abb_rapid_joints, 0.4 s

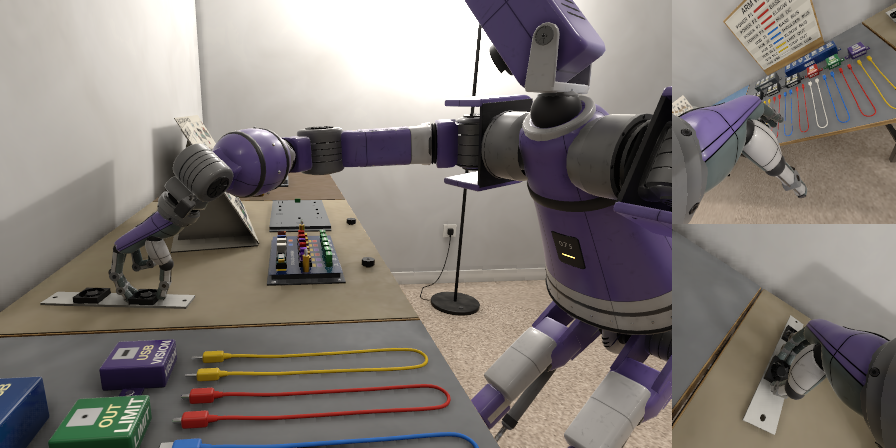R joints 120 35 -88 68 -127 71 -113, 719 -258 18, 0 0 -100, 88 -48 0, 35, tips 15 21 124, 24 71 125, 7 71 125, -10 40 62. L joints 148 97 -62 127 100 -100 31, 348 367 259, 0 0 -100, -100 0 0, 96, tips 15 12 123, 21 -106 124, 4 -106 125, -13 -107 122. Torso joints 282. Base. Camera 740 473 317, -44 -86 -26, -89 45 1
T_ROB_R: MoveAbsJ [120.4,35.5,-88.0,67.6,-127.2,70.7,-112.7], vmax, fine, tool0;
T_ROB_R: g_MoveTo 34.8;
T_ROB_R: Set_thumb [15.1,20.9,124.1];
T_ROB_R: Set_index [23.8,70.6,125.3];
T_ROB_R: Set_middle [6.7,70.7,124.8];
T_ROB_R: Set_ring [-9.8,40.3,61.5];
T_ROB_L: MoveAbsJ [147.7,97.3,-61.5,127.4,100.1,-99.9,31.3], vmax, fine, tool0;
T_ROB_L: g_MoveTo 96.0;
T_ROB_L: Set_thumb [15.1,12.3,123.0];
T_ROB_L: Set_index [21.1,-105.7,124.2];
T_ROB_L: Set_middle [3.9,-106.4,125.1];
T_ROB_L: Set_ring [-12.5,-106.9,121.5];
Set_torso [282.3];
Set_base [0.0,0.0,0.0];

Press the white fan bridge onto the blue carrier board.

T_ROB_R: MoveAbsJ [121.8,35.7,-87.6,68.2,-126.4,72.3,-113.5], vmax, fine, tool0;
T_ROB_R: g_MoveTo 19.8;
T_ROB_R: Set_thumb [16.9,41.8,119.1];
T_ROB_R: Set_index [22.6,60.6,123.3];
T_ROB_R: Set_middle [6.3,61.8,122.1];
T_ROB_R: Set_ring [-9.8,41.3,57.6];
T_ROB_L: MoveAbsJ [147.7,97.4,-61.5,127.4,100.1,-99.9,31.3], vmax, fine, tool0;
T_ROB_L: Set_thumb [15.1,12.0,123.1];
T_ROB_L: Set_middle [4.0,-106.5,125.0];
Set_base [-0.1,-0.2,0.0];
